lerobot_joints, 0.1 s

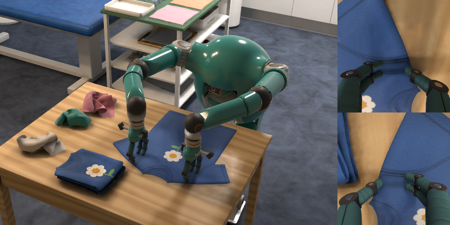R joints 127 42 -82 49 -82 92 35, 687 -136 800, 1 0 -100, -100 0 -1, 44, tips 0 -31 146, 12 30 147, -12 30 147. L joints 134 37 -98 46 -68 86 36, 682 98 798, 0 0 -100, 100 0 0, 44, tips 0 31 145, 12 -30 147, -12 -30 147. Torso joints 275. Base. Camera 1959 625 1978, -75 -37 -55, -46 89 2
{"right_j1.pos": 127.4, "right_j2.pos": 42.2, "right_j3.pos": -82.0, "right_j4.pos": 49.3, "right_j5.pos": -81.8, "right_j6.pos": 91.6, "right_j7.pos": 34.8, "right_grip.pos": 35, "right_thumb_x.pos": 0.0, "right_thumb_y.pos": -31.0, "right_thumb_z.pos": 145.5, "right_index_x.pos": 11.5, "right_index_y.pos": 29.8, "right_index_z.pos": 146.5, "right_middle_x.pos": -11.5, "right_middle_y.pos": 29.8, "right_middle_z.pos": 146.5, "left_j1.pos": 133.9, "left_j2.pos": 37.4, "left_j3.pos": -97.5, "left_j4.pos": 46.4, "left_j5.pos": -68.2, "left_j6.pos": 86.0, "left_j7.pos": 35.7, "left_grip.pos": 35, "left_thumb_x.pos": 0.0, "left_thumb_y.pos": 31.2, "left_thumb_z.pos": 145.5, "left_index_x.pos": 11.5, "left_index_y.pos": -30.0, "left_index_z.pos": 146.5, "left_middle_x.pos": -11.5, "left_middle_y.pos": -30.0, "left_middle_z.pos": 146.5, "t1.pos": 274.6, "forward.pos": 0.0, "left.pos": 0.0, "turn_left.pos": 0.0}

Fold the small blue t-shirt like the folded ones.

{"right_j1.pos": 127.2, "right_j2.pos": 42.2, "right_j3.pos": -82.1, "right_j4.pos": 49.4, "right_j5.pos": -81.9, "right_j6.pos": 91.4, "right_j7.pos": 34.8, "right_grip.pos": 35, "right_thumb_x.pos": 0.0, "right_thumb_y.pos": -31.3, "right_thumb_z.pos": 145.6, "right_index_x.pos": 11.5, "right_index_y.pos": 29.7, "right_index_z.pos": 147.2, "right_middle_x.pos": -11.5, "right_middle_y.pos": 29.7, "right_middle_z.pos": 147.2, "left_j1.pos": 133.7, "left_j2.pos": 37.3, "left_j3.pos": -97.6, "left_j4.pos": 46.5, "left_j5.pos": -68.2, "left_j6.pos": 85.8, "left_j7.pos": 35.7, "left_grip.pos": 35, "left_thumb_x.pos": 0.0, "left_thumb_y.pos": 30.7, "left_thumb_z.pos": 145.8, "left_index_x.pos": 11.5, "left_index_y.pos": -30.1, "left_index_z.pos": 146.6, "left_middle_x.pos": -11.5, "left_middle_y.pos": -30.1, "left_middle_z.pos": 146.6, "t1.pos": 274.6, "forward.pos": 0.0, "left.pos": 0.0, "turn_left.pos": 0.0}
